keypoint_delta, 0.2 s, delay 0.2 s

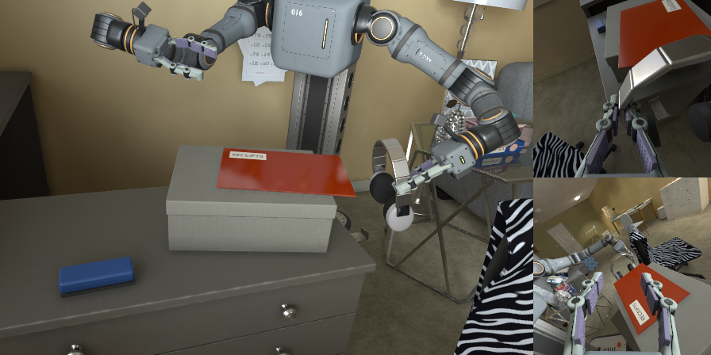R -120 201 901, 95 16 -27, -31 51 -80, 60. L 328 398 779, -80 58 -16, -3 22 98, 7. Camera 1210, 4 46 89, 100 -9 0

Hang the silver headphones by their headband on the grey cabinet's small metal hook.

R500500500 L530611528493479463498481478
